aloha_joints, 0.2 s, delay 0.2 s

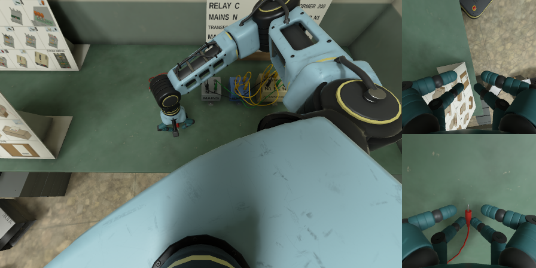R joints 84 36 -111 116 73 -71 16, 371 -101 42, 2 -1 -100, 38 93 0, 32, tips 19 -24 109, 19 24 109, -19 9 130, -19 -13 132. L joints 96 64 -74 98 96 -112 -12, 459 331 325, 0 0 -100, -67 74 0, 32, tips 19 24 109, 19 -24 109, -19 -17 131, -19 17 131. Torso joints 770. Base. Head -34 68. Camera 101 -32 595, 31 -22 -93, -56 -83 0
[1.684, 1.122, -1.283, 1.715, 1.683, -1.949, -0.214, 0.29, 0.019, 0.024, 0.109, 0.019, -0.024, 0.109, -0.019, -0.017, 0.131, -0.019, 0.017, 0.131, 1.467, 0.636, -1.942, 2.023, 1.273, -1.232, 0.273, 0.29, 0.019, -0.024, 0.109, 0.019, 0.024, 0.109, -0.019, 0.009, 0.130, -0.019, -0.013, 0.132, 0.770, 0.000, 0.000, 0.000, -0.599, 1.180]

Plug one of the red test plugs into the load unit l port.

[1.685, 1.119, -1.283, 1.712, 1.682, -1.950, -0.214, 0.29, 0.019, 0.024, 0.109, 0.019, -0.024, 0.109, -0.019, -0.016, 0.131, -0.019, 0.016, 0.131, 1.382, 0.546, -2.014, 2.211, 1.087, -1.257, 0.589, 0.29, 0.019, -0.024, 0.109, 0.019, 0.024, 0.109, -0.019, 0.001, 0.126, -0.019, -0.002, 0.128, 0.769, 0.000, 0.000, 0.000, -0.598, 1.180]
